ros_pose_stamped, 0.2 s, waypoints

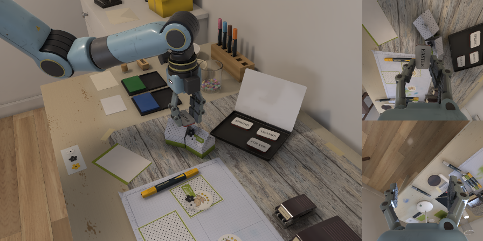R 628 -241 219, 0 0 -100, 0 100 0, 104. L 525 388 133, 1 0 -100, 66 76 1, 34. Camera 773 -221 644, -31 72 -62, 93 36 -6
right_pose: {position: {x: 0.6283, y: -0.2415, z: 0.2188}, orientation: {x: 0.000, y: -1.000, z: 0.000, w: 0.000}}
right_gripper: {position: 0.1040}
left_pose: {position: {x: 0.5248, y: 0.3878, z: 0.1329}, orientation: {x: 0.350, y: 0.937, z: 0.003, w: 0.003}}
left_gripper: {position: 0.0335}

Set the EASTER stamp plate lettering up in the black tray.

right_pose: {position: {x: 0.6284, y: -0.2412, z: 0.2187}, orientation: {x: 0.000, y: -1.000, z: 0.000, w: 0.000}}
left_pose: {position: {x: 0.5539, y: 0.4281, z: 0.1599}, orientation: {x: 0.279, y: 0.960, z: 0.006, w: 0.002}}
left_gripper: {position: 0.0241}
